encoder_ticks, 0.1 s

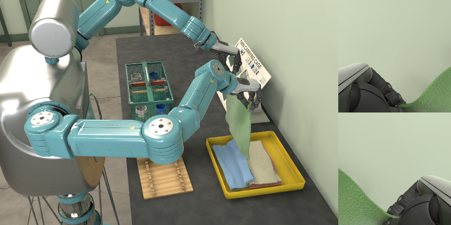R joints 99 24 -86 83 48 -64 65, 654 -76 1197, 30 10 -95, 95 5 30, 0, tips 16 39 125, 22 49 125, 3 48 126. L joints 137 14 -146 83 -88 22 -106, 649 109 1211, 23 -17 -96, -97 6 -24, 0, tips 15 -37 125, 22 -49 125, 4 -51 126. Torso joints 389. Base. Camera 259 -943 1855, 11 79 -60, 99 -15 -1
3173,2322,1073,2988,2599,1320,2790,0,16,39,125,22,49,125,3,48,126,3603,2202,383,2993,1044,2298,846,0,15,-37,125,22,-49,125,4,-51,126,389,0,0,2048

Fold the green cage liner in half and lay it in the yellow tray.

3189,2305,1063,2981,2581,1297,2792,0,19,77,106,18,25,112,6,36,119,3605,2179,387,3012,883,2359,991,0,20,-75,106,17,-25,113,5,-38,118,389,0,0,2048
